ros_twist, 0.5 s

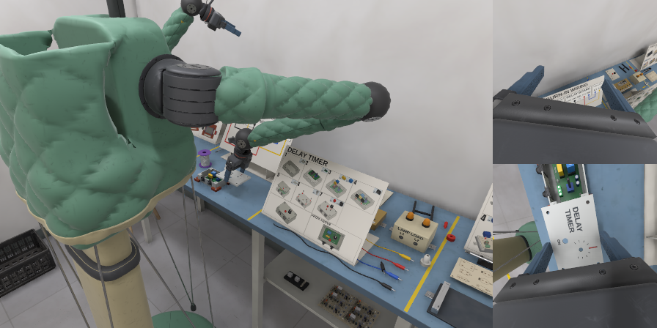R 503 53 96, 1 34 -94, 100 -1 0, 89. L 728 244 656, 74 -45 -51, -56 -82 -9, 110. Base. Camera -373 -815 840, 65 59 -49, 67 -74 -1

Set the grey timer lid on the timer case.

right_twist: {linear: {x: 0.000, y: 0.031, z: -0.003}, angular: {x: 0.00, y: 0.00, z: 0.00}}
right_gripper: {position: 0.079}
left_twist: {linear: {x: 0.000, y: -0.001, z: 0.000}, angular: {x: 0.00, y: 0.00, z: 0.00}}
left_gripper: {position: 0.110}
cmd_vel: {linear: {x: 0.000, y: 0.000}, angular: {z: 0.000}}
